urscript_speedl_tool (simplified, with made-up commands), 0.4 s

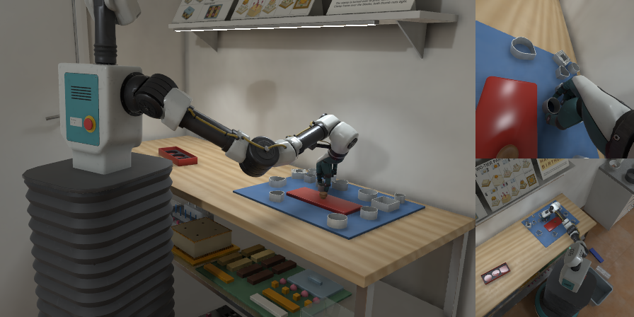R 307 468 1482, 0 100 0, -21 0 98, 21, tips 15 21 125, 15 72 125, 7 43 74, -10 40 66, -21 39 59. Base. Camera 500, 0 25 97, 100 -1 0

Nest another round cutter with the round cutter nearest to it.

speedl(in_tool([-0.001, 0.001, -0.044, 0.00, 0.00, 0.00]), a=5)
rq_move(243)
set_thumb([0.000, 0.011, -0.002])
set_index([0.000, -0.011, -0.003])
set_middle([0.000, 0.000, -0.012])
set_ring([0.000, 0.000, -0.012])
set_little([0.002, 0.000, -0.007])
set_base([0.000, 0.000, 0.000])
